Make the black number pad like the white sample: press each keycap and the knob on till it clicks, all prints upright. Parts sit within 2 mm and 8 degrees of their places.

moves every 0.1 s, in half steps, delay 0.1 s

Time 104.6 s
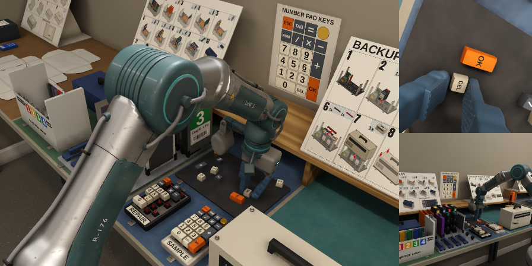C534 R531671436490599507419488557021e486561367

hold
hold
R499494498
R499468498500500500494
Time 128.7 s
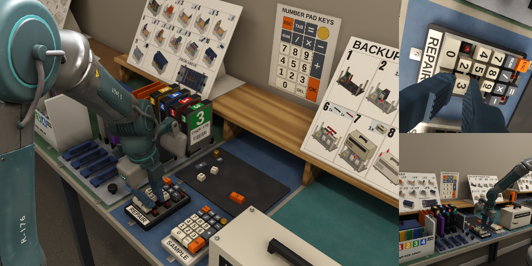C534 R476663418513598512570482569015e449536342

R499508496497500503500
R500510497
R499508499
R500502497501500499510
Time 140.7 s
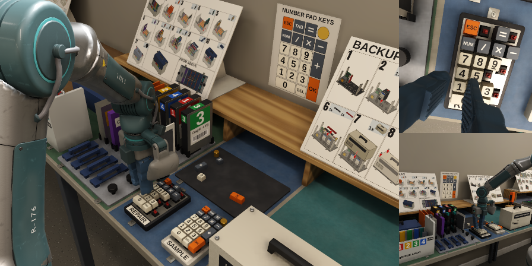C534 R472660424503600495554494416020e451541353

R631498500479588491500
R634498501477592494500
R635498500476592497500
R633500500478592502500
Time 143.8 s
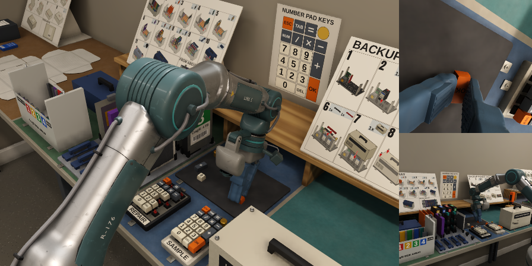C534 R523670426478593472443464426013e487569375

R498442497500502500500
R482436493500516500500
R463452491498534501500
R431474482500562503500
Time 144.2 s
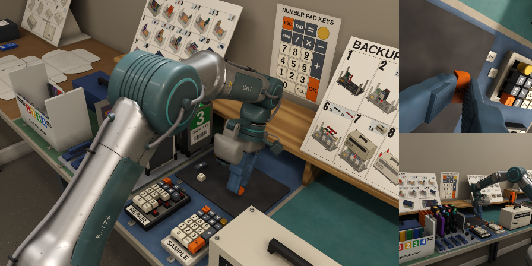C534 R520660425475593474435464433013e484564371

R404488476499588504500
R387494471499604504500
R383496472500610504500
R383496472503614505500
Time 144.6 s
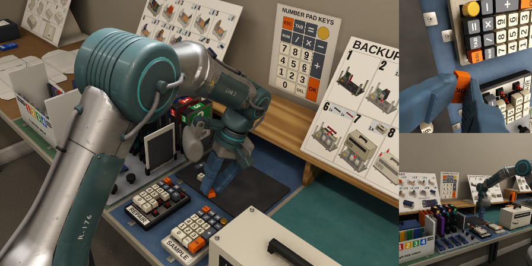C534 R499659421463593495408463489013e475550358

R385496472503614504500
R393500473502606504500
R407506475501592504500
R437510483502564504500
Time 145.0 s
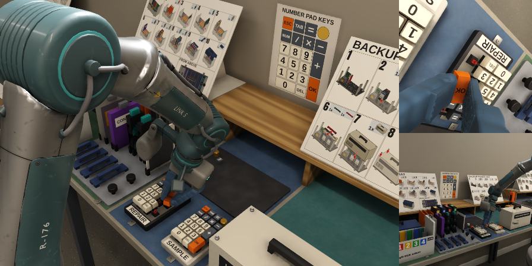C534 R477660416468592523426460554013e460537342

R465508489501536502500
R488504495501516501500
hold
hold
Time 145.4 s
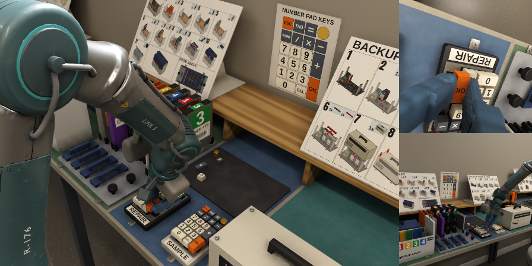C534 R472661415471591529437459566013e457536338

hold
R500500500497498497500
R499504501496498496500
R499508501
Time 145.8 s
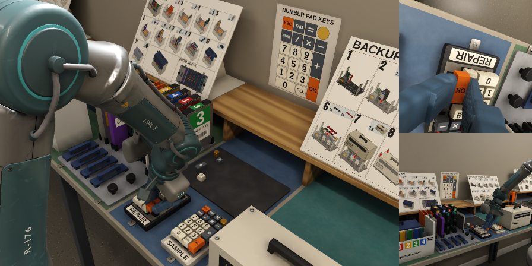C534 R472662415472592528435461566013e457536339

R499510499
R500508497
R500504497500500500510
R499500499500500500505
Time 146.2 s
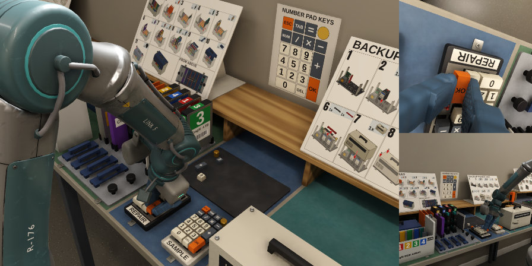C534 R472664415473592527435461566013e457537340

hold
hold
hold
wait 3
R499494499486500486500
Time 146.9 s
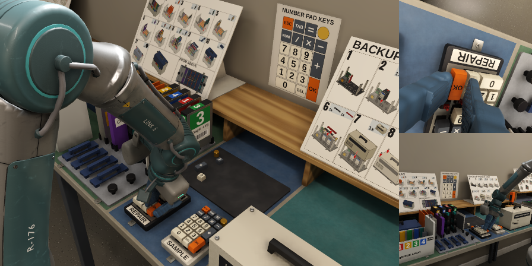C534 R472664415473592527435461566018e457537340

R500488497472500472500
R506488491464500462500
R515496484466500463500
R514504486479500476500
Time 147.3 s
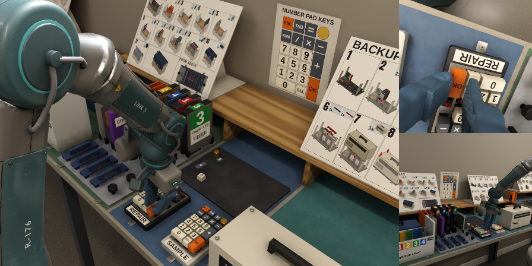C534 R473663413492599508430488571018e452537343

R507508493
R501514496499500499500
R500520497
R500522497
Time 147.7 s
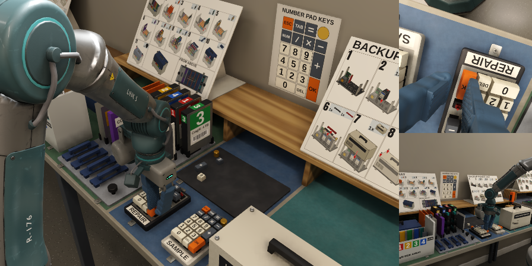C534 R475664413499600502430498571018e452537345

hold
hold
R500502497
R501484499500500500503
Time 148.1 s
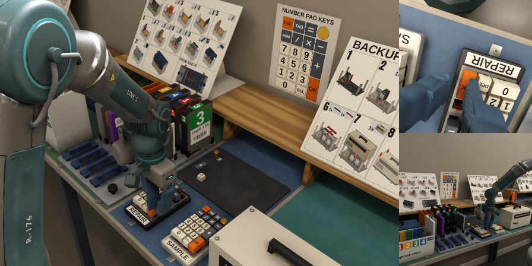C534 R475664413499600501430498571018e452537345

R509474511501502501500
R518470527506502503500
R537482553509504506500
R555492576510504510500
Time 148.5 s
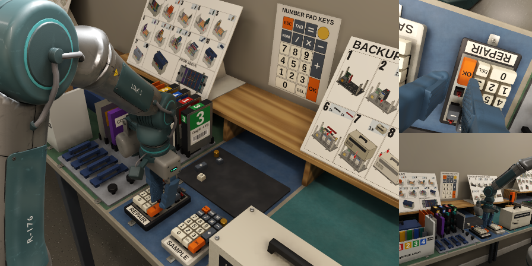C534 R479660418497600504431494572021e454538346

R565498591513506512500
R568498597516506512500
R567496598516506512500
R567496599515506511500
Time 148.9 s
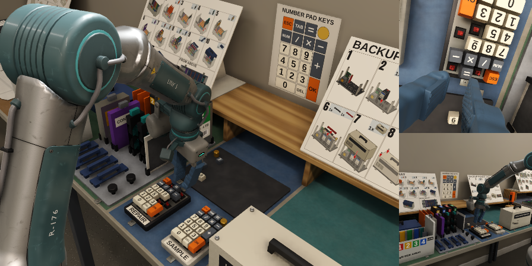C534 R492659438488598513435482574021e464546358

R568496598515508510500
R566500597516508512500
R563510590517506511500
R555522578514504509500
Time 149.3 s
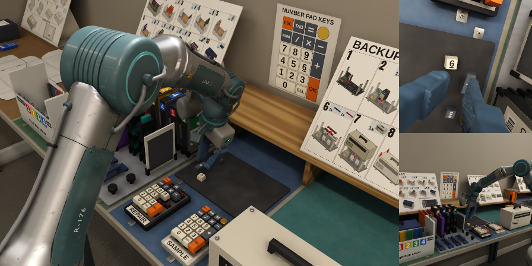C534 R506660458480595523440469574021e475558370

R539528554512504504500
R519528531
R507516511504502501500
hold
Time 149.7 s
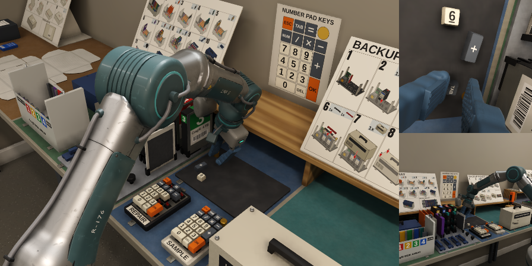C534 R511666467478593528443464574021e480565376

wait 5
R500496497
hold
hold
R500506497
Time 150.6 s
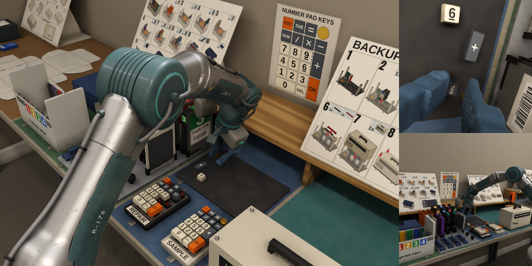C534 R511666467478593528443464574021e480565375

R500516497
R500518497
R501512496500500500497
R501506496
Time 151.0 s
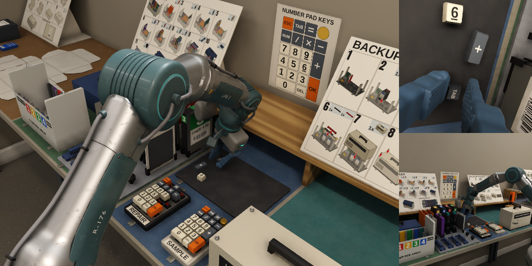C534 R511669467478593528443464574021e481566376

R501502496500500500493
R501500496
R501498496500500500494
R500498497500500500495
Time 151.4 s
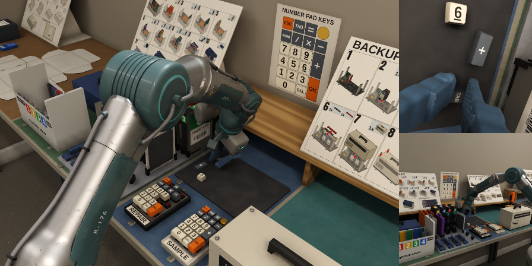C534 R512670466478593528443464574013e481567376

R500498497500500500495
hold
R500494497
R500470497
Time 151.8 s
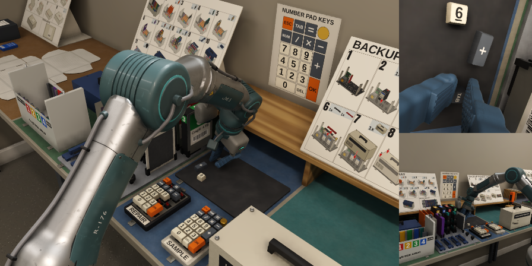C534 R512670466478593528443464574012e481567376

R498442499
R490436490503512500500
R480452480503528500500
R463474463502554501500
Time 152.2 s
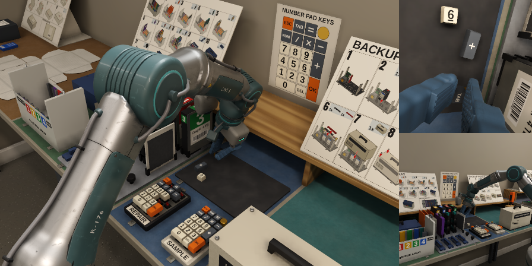C534 R510661465480593530447464577012e477560371

R450486449502574501500
R441494440504584500500
R442494439504584499500
R448496447504576501500
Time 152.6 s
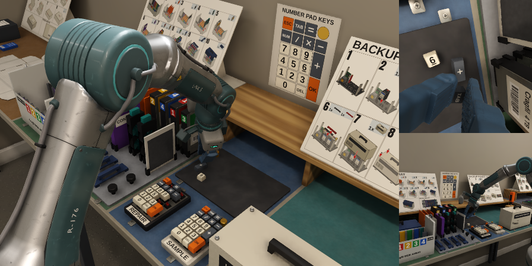C534 R500659455497592538492462592012e464546359

R454496454502566502500
R458496457502560502500
R459498458502558501500
R458502457500556500500
